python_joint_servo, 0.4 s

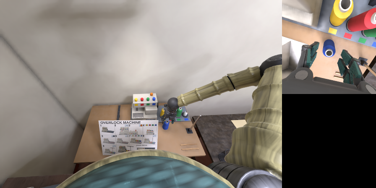R joints 109 57 29 124 71 48 -101, 524 -340 124, 1 0 -100, -17 -98 0, 69. Torso joints 831. Base. Head -13 46. Camera 128 -19 921, 68 -16 -72, -22 -97 0
arm.servo_j([1.911, 0.997, 0.504, 2.161, 1.240, 0.830, -1.771])
arm.gripper.move(0.069)
torso.move(0.831)
base.move(0.000, 0.000, 0.000)
head.move(-0.226, 0.800)

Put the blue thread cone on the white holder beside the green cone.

arm.servo_j([1.821, 0.964, 0.516, 2.112, 1.183, 0.781, -1.732])
torso.move(0.832)
